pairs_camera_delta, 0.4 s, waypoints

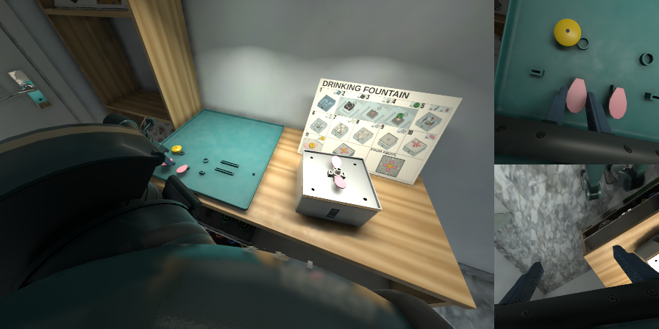R 396 179 54, 0 70 71, -73 -49 48, 110. L -312 -11 629, 13 43 89, 92 27 -27, 29. Base. Head 43 46. Camera 484, 0 -70 -71

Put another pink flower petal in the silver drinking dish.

R: position x=+0 y=+0 z=+0 | L: position x=+59 y=-28 z=-37 rotation rx=-0.5 ry=-6.4 rz=-6.6 grip=-29 | base forward=+0 left=+0 turn_left=+0.0
